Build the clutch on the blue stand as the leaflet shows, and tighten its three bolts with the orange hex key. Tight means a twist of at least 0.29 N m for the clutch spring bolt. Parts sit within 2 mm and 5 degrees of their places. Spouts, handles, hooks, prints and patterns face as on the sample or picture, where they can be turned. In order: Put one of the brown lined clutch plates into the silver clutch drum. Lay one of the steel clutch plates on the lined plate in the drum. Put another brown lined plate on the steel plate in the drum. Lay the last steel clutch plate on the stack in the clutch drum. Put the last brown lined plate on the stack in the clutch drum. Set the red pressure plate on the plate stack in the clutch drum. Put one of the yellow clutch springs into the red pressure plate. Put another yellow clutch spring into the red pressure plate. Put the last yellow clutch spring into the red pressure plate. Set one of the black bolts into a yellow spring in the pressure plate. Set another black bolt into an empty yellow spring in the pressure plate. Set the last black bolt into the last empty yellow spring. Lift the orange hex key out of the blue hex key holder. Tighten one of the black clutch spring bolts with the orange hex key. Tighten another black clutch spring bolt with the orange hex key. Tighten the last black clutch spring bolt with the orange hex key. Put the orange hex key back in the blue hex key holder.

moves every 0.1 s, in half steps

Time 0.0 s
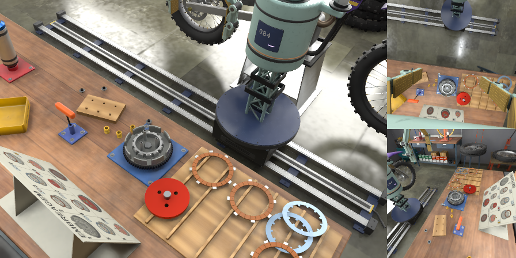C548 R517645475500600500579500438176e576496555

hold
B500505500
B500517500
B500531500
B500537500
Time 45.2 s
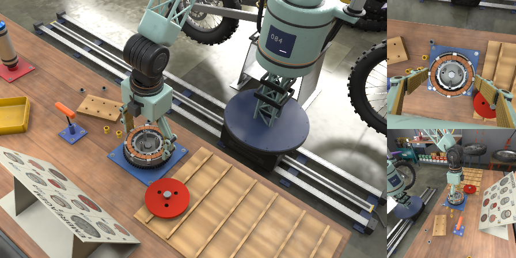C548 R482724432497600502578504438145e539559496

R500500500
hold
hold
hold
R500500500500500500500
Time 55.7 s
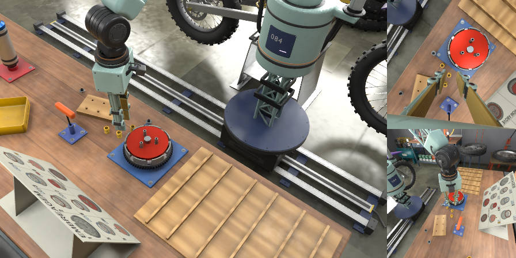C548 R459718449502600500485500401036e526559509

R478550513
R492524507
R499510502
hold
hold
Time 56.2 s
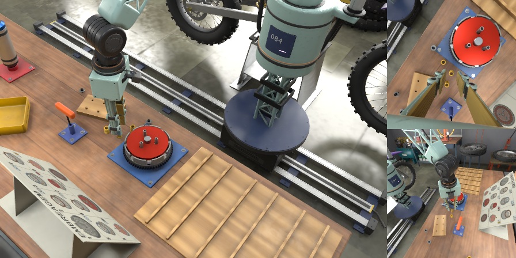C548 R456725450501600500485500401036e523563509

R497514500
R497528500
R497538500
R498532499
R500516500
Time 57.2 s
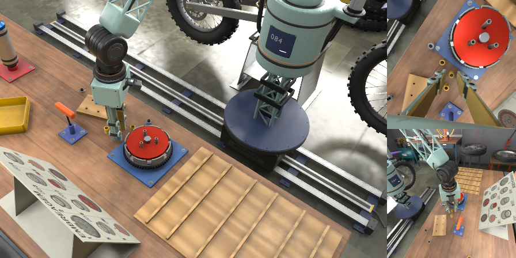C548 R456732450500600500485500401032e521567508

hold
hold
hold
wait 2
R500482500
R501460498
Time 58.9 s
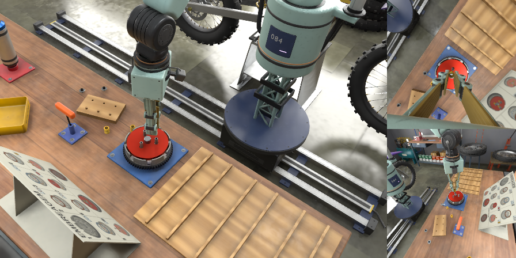C548 R487707432499600500485500401017e545546502

R520516487
R508508496
R499498502500500497500
hold
hold
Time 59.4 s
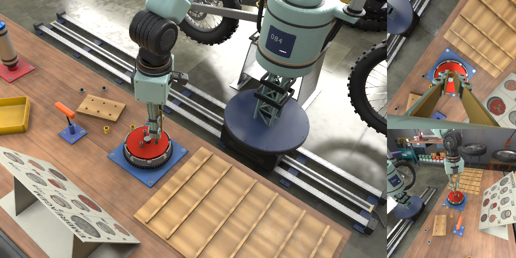C548 R489708432500600500485500401017e546547501

R500502500
R501506498
R500510500
R500512500
R500510500
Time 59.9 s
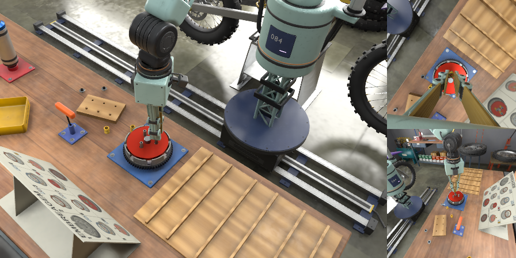C548 R489710432500600500485500401017e545548500

R500512500
R500512500
R500512500
R500512500
R500512500
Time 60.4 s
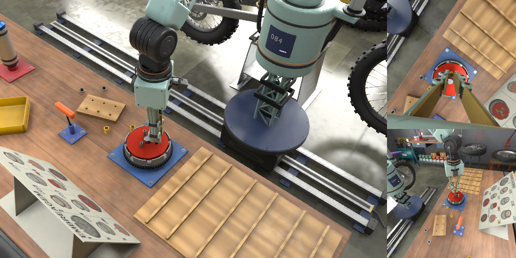C548 R489713431500600500485500401017e544550499

R500514500
R500512500
R500510500
R500506500
hold
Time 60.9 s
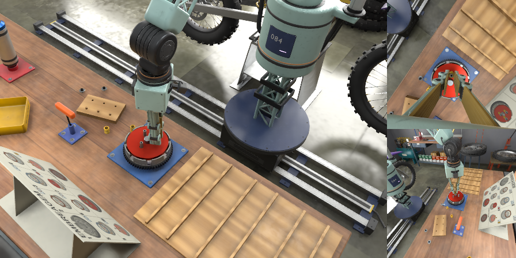C548 R489716431500600500485500401017e544551499

hold
R500500500500500500512
hold
hold
hold
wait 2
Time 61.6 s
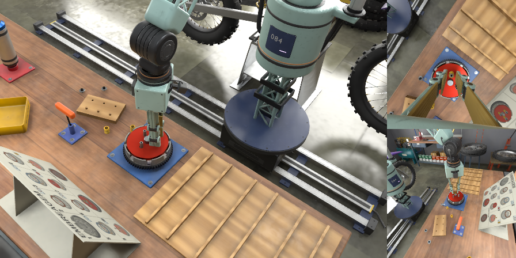C548 R489716431500600500485500401029e544551499

R500484500
R496464502500500500507
R482444511
R462446521
R438480533
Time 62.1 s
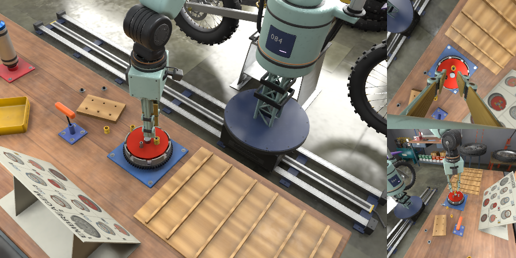C548 R483705434500600500485500401036e544546503

R422518541
R412544547
R411544548
R414542548
R412544547
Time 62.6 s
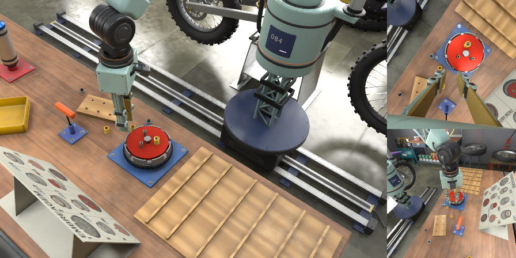C548 R461715446501600500485500401036e529555508

R415546546
R421546546
R439542534
R460532523
R481516508
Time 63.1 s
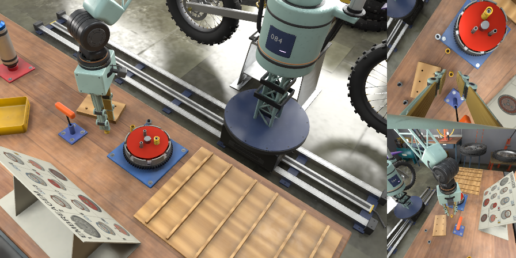C548 R446725455502600500485500401036e517566513

R495506504
hold
hold
R497516500
R494530498
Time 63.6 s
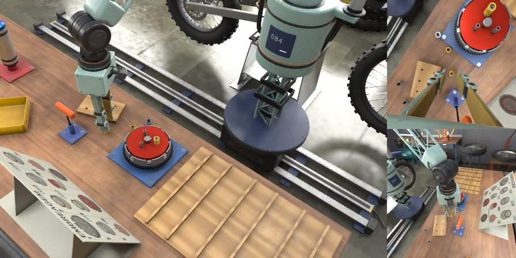C548 R445727455500600500485500401036e517567512

R494538498
R498530499
R500516500
hold
hold
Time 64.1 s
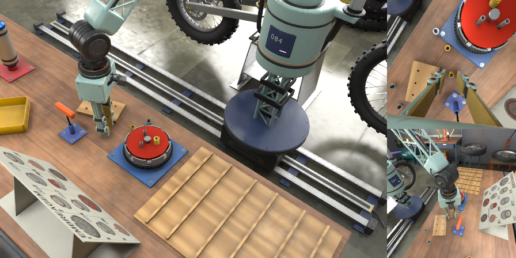C548 R445732455500600500485500401036e515571511

R500498500500500500478
R500500500
hold
hold
hold
hold
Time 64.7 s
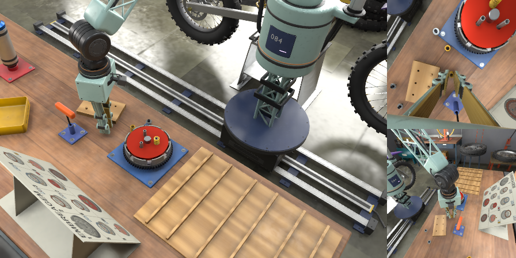C548 R445732455500600500485500401017e515571511

R500480500
R504460498500498500500
R513442490500490500500
R522442481500482500500
R532452474503472500500
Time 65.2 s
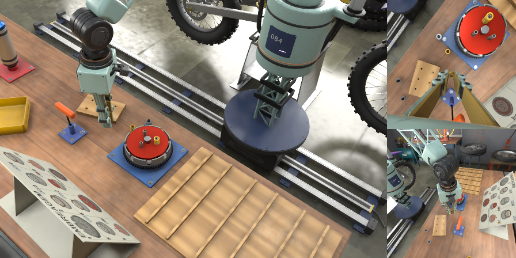C548 R448721453500600500494500400017e519564512

R537464468501464498500
R539474464501462498500
R542476464500462500500
R543474462500462500500
R542476464500462500500
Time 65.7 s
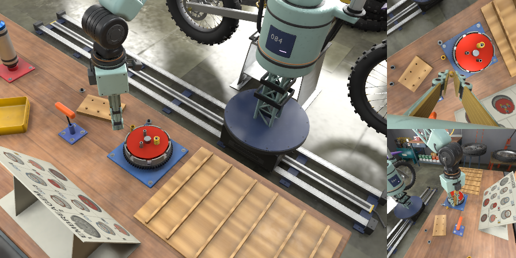C548 R458714443499600500528500404017e527558508

R542478464500462497500
R542478464500462497500
R542476464500460497500
R542480464501462498500
R542484464500462500500
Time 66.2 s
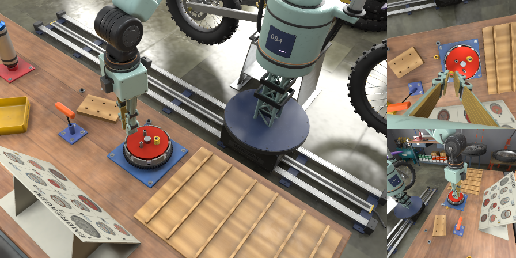C548 R469708434500600501559501419017e534555504

R543490462498466499500
R542500464498474499500
R536506469500482497500
R522506481
R508502493
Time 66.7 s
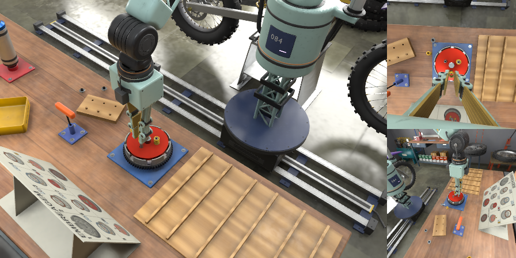C548 R478708427500600501573500431017e540555499

hold
hold
hold
R499504502
R499510502
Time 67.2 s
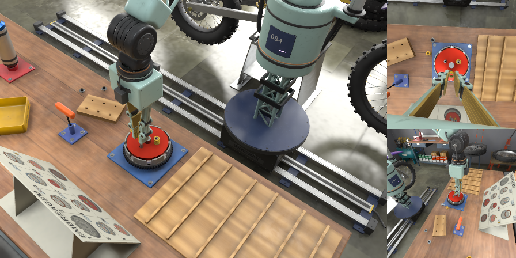C548 R477709427501600500572500431017e540555499

R500514500
R500512500499500502500
R500510500
R500510500
R498512499
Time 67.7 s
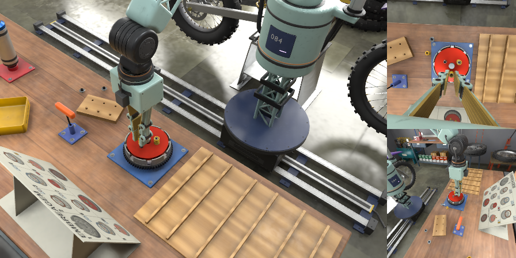C548 R477712427500600500572500431017e539556499

R500512500
R500512500
R500512500
R500514500
R500512500
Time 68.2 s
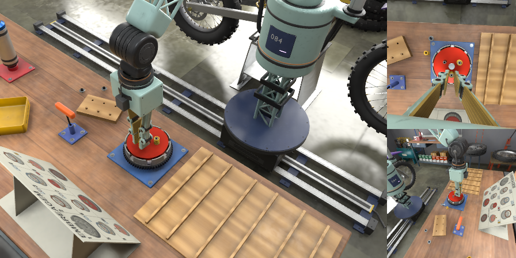C548 R477715427500600500572500431017e538558498

hold
hold
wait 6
R500500500500500500511
hold
hold
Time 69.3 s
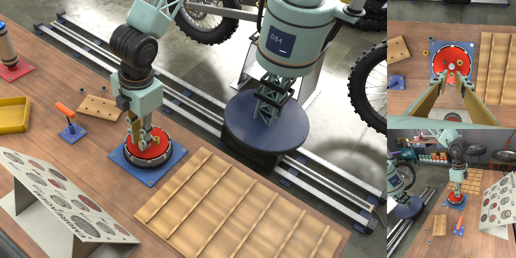C548 R477716427500600500572500431028e538558497

hold
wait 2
R500482500
R499462502502498501508
R497438510500496500500
R494432518500490500500
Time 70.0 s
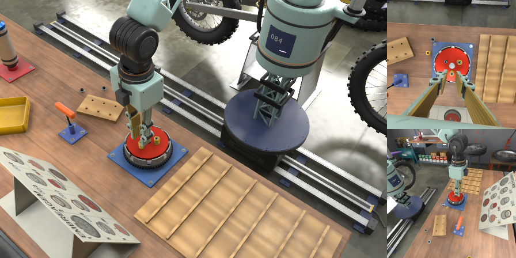C548 R477709427500600500573500432029e540554499

R490450530501480498500
R488478536501470498500
R485502544501464498500
R482504547501462498500
R481506548502462501500
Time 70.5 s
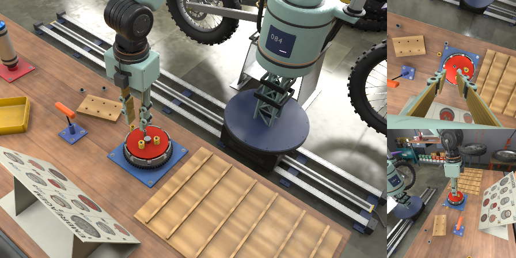C548 R474703437500600499588500453036e539548506

R481508548502464501500
R485510546500464500500
R485516544501464498500
R485530544503468500500
R485546544502474501500
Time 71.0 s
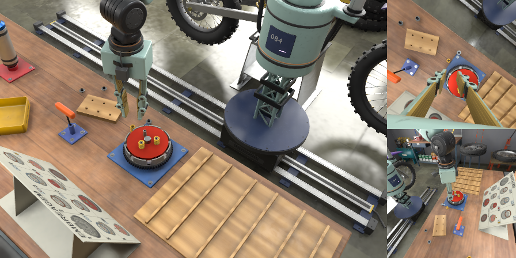C548 R469707449500600500599500484036e535546512

R485570544502482501500
R485586536500490500500
R490578523500494500500
R495552516
R498522509
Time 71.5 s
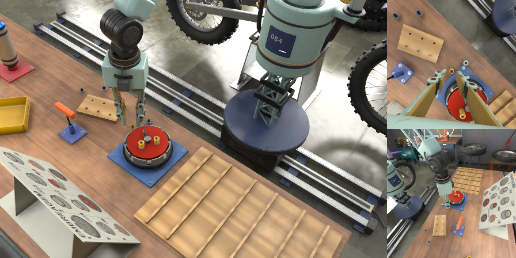C548 R466724457501600500600499494036e527554512

hold
hold
hold
hold
R500516500
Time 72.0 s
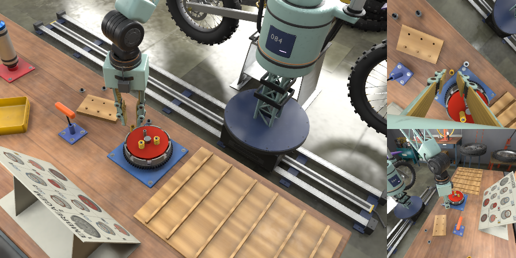C548 R466725457500600500600500494036e527555511

R502528501
R502538501
R500530500
R500518500
R500508500
